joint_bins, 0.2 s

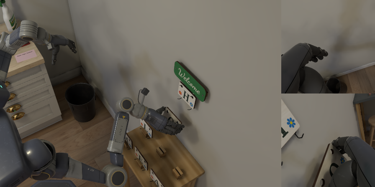R joints 36 61 -55 87 -12 -98 132, 647 -368 277, 84 -17 -52, -20 -98 -1, 96, tips 15 -11 122, 21 111 121, 4 109 122, -12 110 120, -28 105 101. L joints 38 105 -43 98 78 -115 54, 454 158 425, 0 0 -100, -100 0 0, 96, tips 15 12 123, 21 -106 124, 4 -106 125, -13 -107 122, -28 -104 102. Torso joints 518. Base. Camera -23 -852 1428, 44 46 -77, 72 -70 0

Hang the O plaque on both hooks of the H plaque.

120 149 140 116 139 122 117 242 128 128 128 128 128 128 128 128 128 128 128 128 128 128 128 128 128 128 128 128 128 128 255 128 128 128 128 128 128 128 128 128 128 128 128 128 128 128 128 128 128 128
